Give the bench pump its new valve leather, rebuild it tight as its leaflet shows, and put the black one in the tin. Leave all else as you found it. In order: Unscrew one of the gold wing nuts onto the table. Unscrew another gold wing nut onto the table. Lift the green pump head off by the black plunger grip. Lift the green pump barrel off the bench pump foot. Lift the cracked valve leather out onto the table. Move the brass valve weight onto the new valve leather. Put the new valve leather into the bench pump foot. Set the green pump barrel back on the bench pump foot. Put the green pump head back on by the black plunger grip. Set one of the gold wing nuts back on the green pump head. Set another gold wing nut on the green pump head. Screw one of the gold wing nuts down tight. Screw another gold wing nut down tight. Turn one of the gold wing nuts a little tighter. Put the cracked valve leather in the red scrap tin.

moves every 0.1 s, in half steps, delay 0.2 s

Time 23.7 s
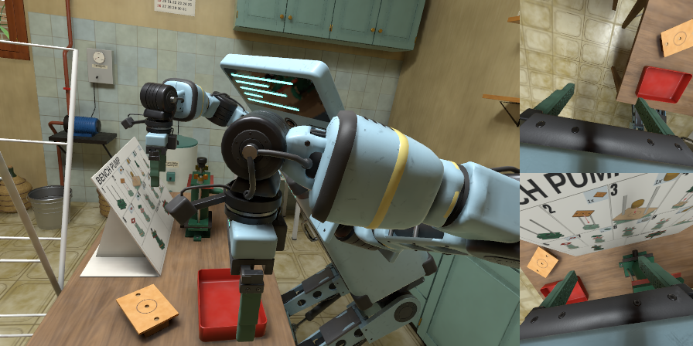C519 R444584455500600500486500599110e475541524 L508579338500600500485500599110e583537330

hold
R500494500e497504500 L500494500
R500480500e493508499 L501480501e500494494
R501462499e491502498 L503464500e498486490
R503452500e495490493 L501454499e498474493
R500446500e500482492 L500448500e497464497
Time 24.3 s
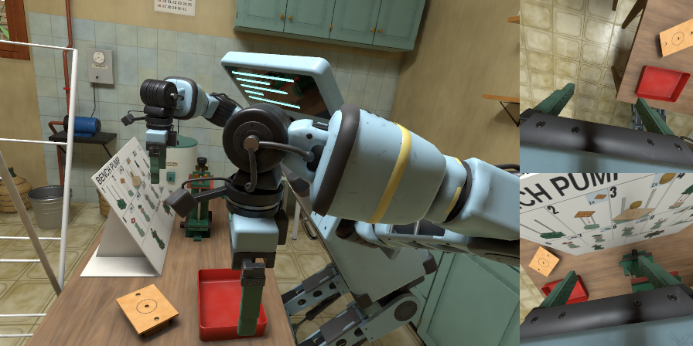C519 R444580455500600500486500599110e474542524 L508576338500600500485500599110e583536330

R499452501e500480492 L499452501e499464499
R500460500e501478496 L500460500e501464499
R500464500e501476496 L500462500e501466499
R500462500e503476494 L499462499e500466497
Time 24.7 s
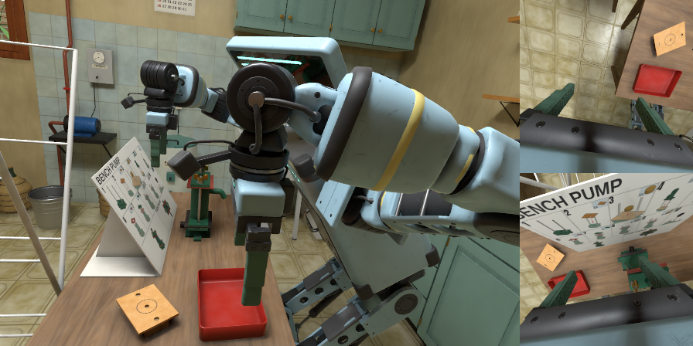C519 R444569455500600500486500599110e474538522 L508566338500600500485500599110e582529329

R500468500e501480496 L497468500e500468497
R499482499e500488497 L497480500e500476494
R499498499e497500497
hold
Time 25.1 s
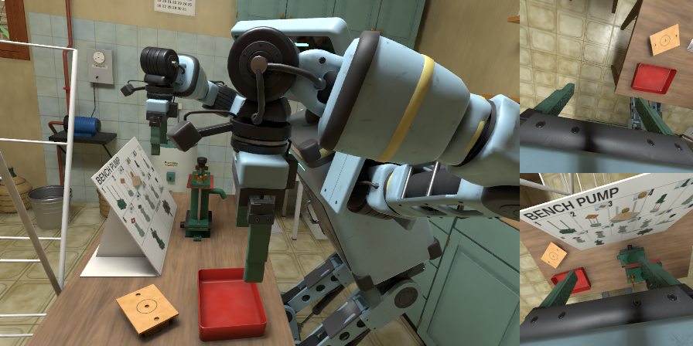C519 R444562455500600500486500599110e474533521 L508558338500600500485500599110e582522329

L500502500
hold
hold
B499499500
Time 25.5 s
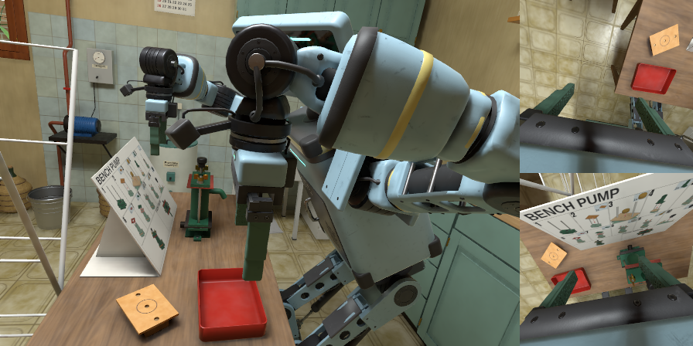C519 R444563455500600500486500599110e474533521 L508558338501600500485500599110e582520328

B496494500
B491486500
B485479501
B480473501
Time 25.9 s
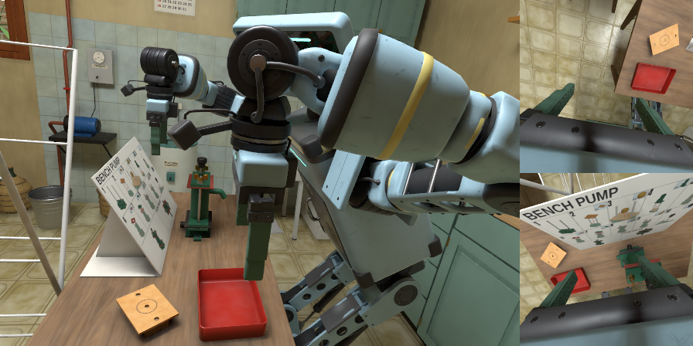C519 R444563456500600500486500599110e474533522 L508558338501600500485500599110e582520329

B478469501
B477467500
B476467500
B477469501
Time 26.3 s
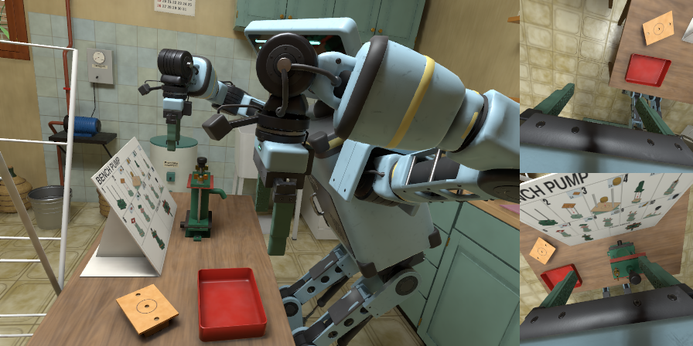C519 R451562469500600500486500599110e480533533 L516558352500600500485500599110e589520341

B480472501
B484476501
B488482500
B493490500
